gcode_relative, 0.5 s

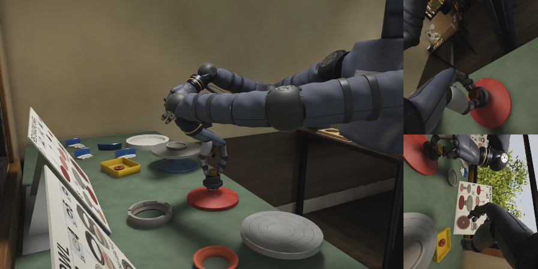R 620 -335 211, 66 -13 -74, 27 96 7, 53, tips 15 13 124, 24 81 125, 6 80 125, -10 40 66, -22 39 59. L 499 -107 98, 0 0 -100, 88 47 0, 27, tips 16 -24 125, 24 -66 125, 7 -66 125, -10 -43 56, -22 -42 50. Base. Camera 643 800 434, -12 -96 -24, -99 12 0

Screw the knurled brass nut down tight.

T1 G91 G1 X0.0 Y0.0 Z0.0 A0.0 B0.0 C0.0 S53.1
T2 G91 G1 X0.9 Y0.1 Z0.0 A-0.1 B-0.4 C52.4 S35.9
T2 M100 (thumb) -0.8 2.5 0.1
T2 M100 (index) 0.0 -4.8 0.1
T2 M100 (middle) 0.0 -3.5 -0.1
T2 M100 (ring) 1.4 4.5 6.4
T2 M100 (little) 0.6 2.1 7.4
